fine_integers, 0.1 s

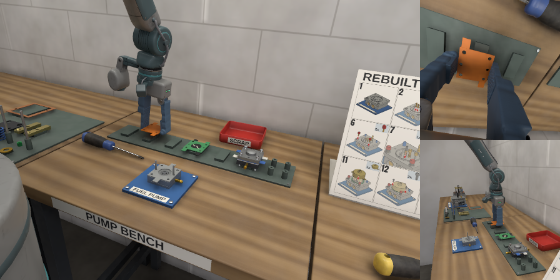R 602 17 41, 0 11 -99, 2 99 11, 55. Base. Camera -52 -417 372, 85 30 -43, 36 -93 7
60244,1737,4124,316,31358,1734,5528,0,0,0

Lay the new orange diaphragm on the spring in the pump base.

60237,1736,5105,316,31369,1733,5434,2,12,1
